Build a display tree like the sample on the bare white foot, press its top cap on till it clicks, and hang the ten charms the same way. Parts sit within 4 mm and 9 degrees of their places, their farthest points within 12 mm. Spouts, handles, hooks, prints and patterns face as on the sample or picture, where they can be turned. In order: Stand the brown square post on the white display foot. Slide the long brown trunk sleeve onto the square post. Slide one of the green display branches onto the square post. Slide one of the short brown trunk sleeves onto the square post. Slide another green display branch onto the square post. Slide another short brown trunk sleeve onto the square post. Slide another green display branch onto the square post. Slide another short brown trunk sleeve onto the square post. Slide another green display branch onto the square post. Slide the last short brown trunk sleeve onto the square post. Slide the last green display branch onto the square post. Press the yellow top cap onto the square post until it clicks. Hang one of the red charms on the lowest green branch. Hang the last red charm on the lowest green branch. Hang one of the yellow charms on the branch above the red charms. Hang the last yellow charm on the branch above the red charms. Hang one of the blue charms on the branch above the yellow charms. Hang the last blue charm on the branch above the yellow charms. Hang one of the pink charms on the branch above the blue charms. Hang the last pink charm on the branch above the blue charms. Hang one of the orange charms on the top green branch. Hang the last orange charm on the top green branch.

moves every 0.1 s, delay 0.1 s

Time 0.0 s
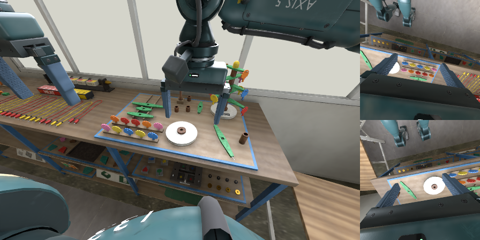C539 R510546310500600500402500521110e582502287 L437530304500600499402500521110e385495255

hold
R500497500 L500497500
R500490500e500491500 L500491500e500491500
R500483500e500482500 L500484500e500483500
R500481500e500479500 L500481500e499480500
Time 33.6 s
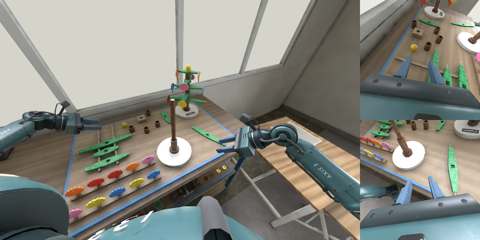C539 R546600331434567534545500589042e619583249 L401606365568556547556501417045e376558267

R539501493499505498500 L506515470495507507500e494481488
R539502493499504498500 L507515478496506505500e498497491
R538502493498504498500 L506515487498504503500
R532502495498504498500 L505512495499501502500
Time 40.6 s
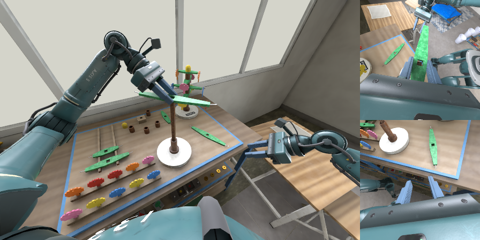C539 R573601326440570539555500584042e629574234 L499551339570567478470500405034e413558313

hold
hold
hold
L499507501
L499516501
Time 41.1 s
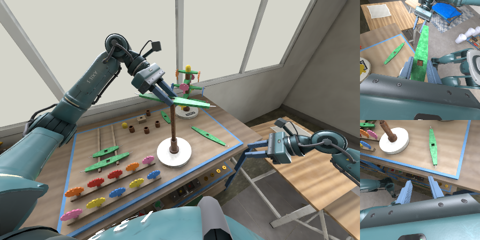C539 R573601326440570539555500584042e629574234 L499552339570568478470500405034e413559313

L499528502
L499537502
L499544502
L499548501
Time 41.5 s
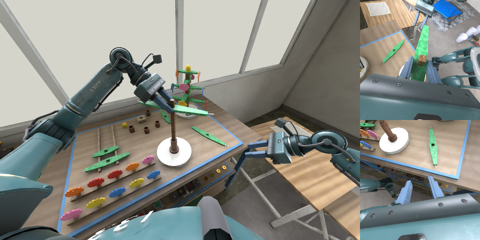C539 R573601326440570539555500584042e629574234 L499563340570567478470500405034e411564310

L499550501
L500550500
L500549500500499500500
L500547501
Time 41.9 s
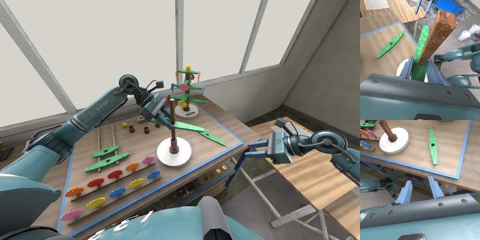C539 R573601326440570539555500584042e629574234 L498583340571567478469500405034e408572304

L500538501
L500529500
L500519500
L500513500
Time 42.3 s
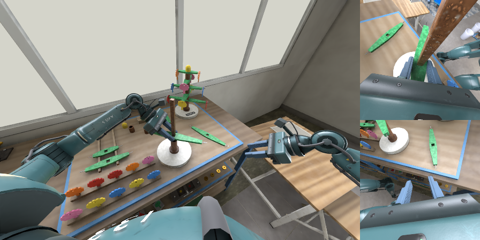C539 R573601326440570539555500584042e629574234 L498599340571567478470500405034e408578300

L500506500
hold
L500501500500500501500
hold
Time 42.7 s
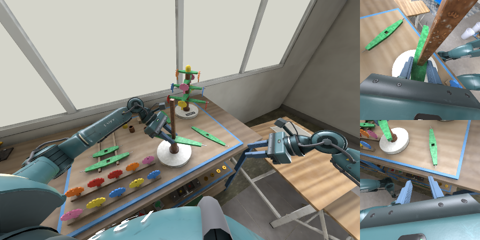C539 R573601326440570539555500584042e629574234 L498602340571567478470500405034e408579299

hold
L500501500500500500511
hold
hold
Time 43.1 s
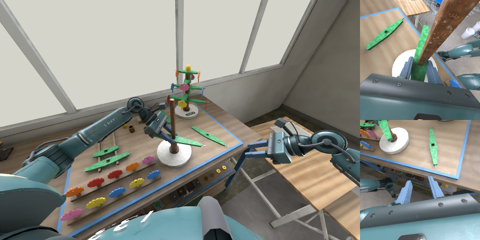C539 R573601326440570539555500584042e629574234 L498603340571567478470500405038e408579299

hold
L499499500
L495495502
L489490504
L481484508500498500500
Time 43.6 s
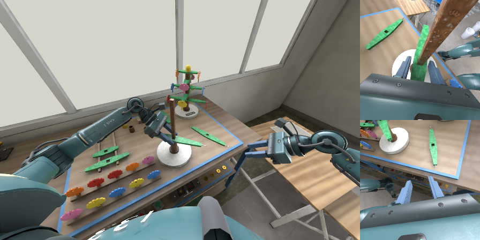C539 R573601326440570539555500584042e629574234 L498602340571567478470500405045e407579299

L476481512500495500500
L476484519500491500500
L479491524500488500500
L482497528500484500500
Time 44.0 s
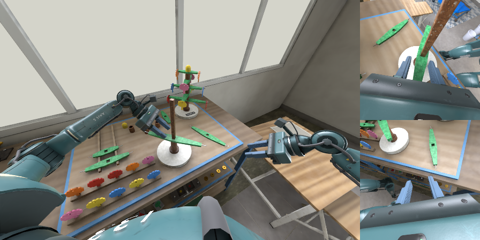C539 R573601326440570539555500584042e629574234 L489595345572567483477500403045e403575298

L483500530500482500500
L483503532500481500500
L482504533500481500500
L481506533500481500500
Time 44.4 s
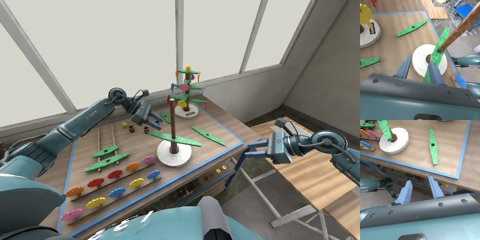C539 R573601326440570539555500584042e629574234 L482595357574567501501500400045e399573296

L481507534500481500500e499503498
L480508534500481500500
L480509534500481499497
L478510535500481499497
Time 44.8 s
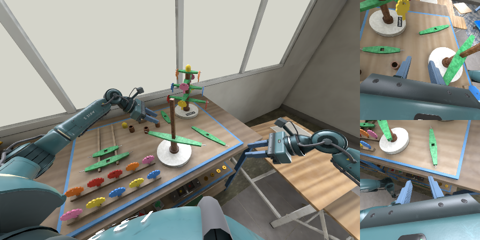C539 R573601326440570539555500584042e629574234 L474597371571567520528500404045e399573296

L477511534500481499500
L477512534501481499500
L477513534501481499500
L476514534501481498500
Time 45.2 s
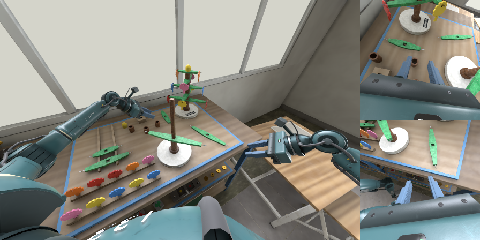C539 R573601326440570539555500584042e629574234 L464602386564566539552500415042e400574296

L474514534502481498500
L473515533502481499500
L474514532502481499500
L477514530502483499500
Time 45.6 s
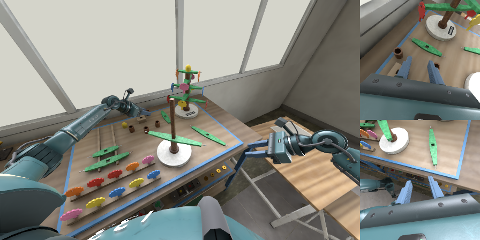C539 R573601326441570539555500584042e629574234 L454608400553564556573500432042e403575298

L481514526501486499500
L489513519501491500500
L497511513501495500500
L501507507
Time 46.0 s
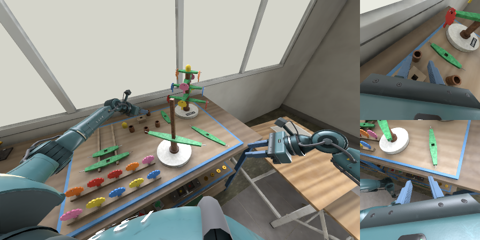C539 R573601326441570539555500584042e629574234 L446613411541562567585500448042e408576301

hold
hold
hold
hold
L502505505
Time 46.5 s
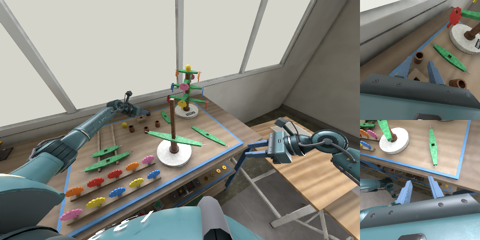C539 R573601326440570539555500584042e629574234 L447615413540561568586500449042e410577302

L505510510
L509516514
L509519514
L508517512
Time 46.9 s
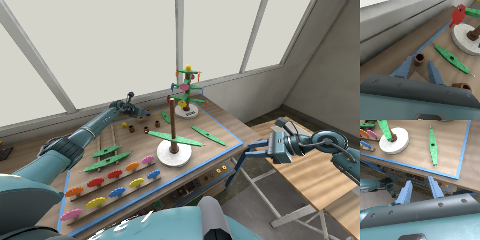C539 R573601326440570539555500584042e629574234 L448618416540561568586500449042e415577305

L505512508
L502506504
L501502501499500500500
hold
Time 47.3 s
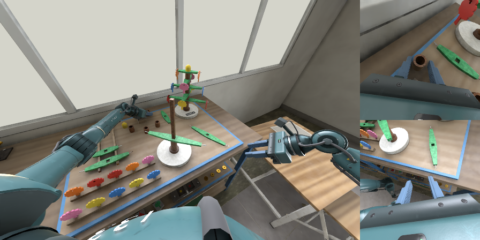C539 R573601326440570539555500584042e629574234 L451624420540561568586500449042e422577309

L500500500500500500460
hold
hold
hold
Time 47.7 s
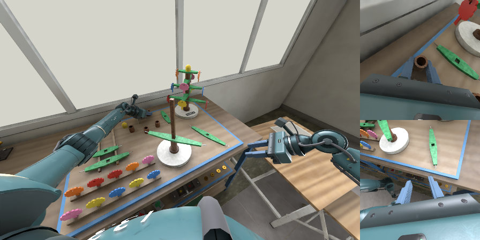C539 R573601326440570539555500584042e629574234 L451623420540561568586500449030e423577309

hold
hold
L500493500
L501483498
L504470494500504500500
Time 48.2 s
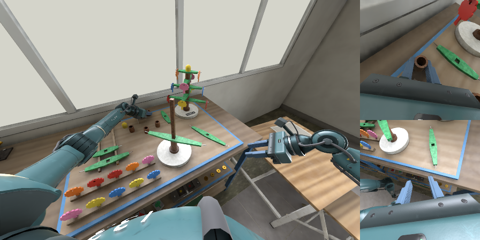C539 R573601326440570539555500584042e629574234 L451623420540562568586500449029e422577309

L509462487500508500500
L516457479500513500500
L522457471500517500500
L525457467500520499500
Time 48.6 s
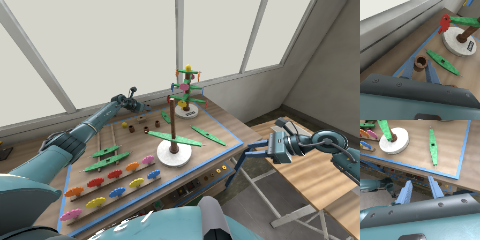C539 R573601326440570539555500584042e629574234 L454609415546562563581500441029e414574306

L526457465501521499500
L527457465501520499500
L527457464500520499500
L527458464500519499500e497492502
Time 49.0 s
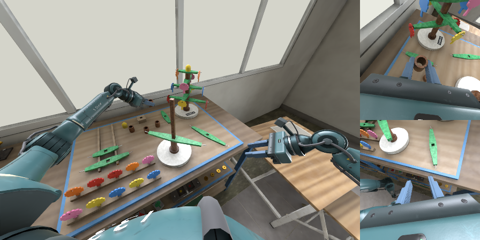C539 R573601326440570539555500584042e629574234 L465591401562561549561500421029e407570304

L527459463500519500500
L528460463500519500500
L528461462500519499500
L529463462500519499500
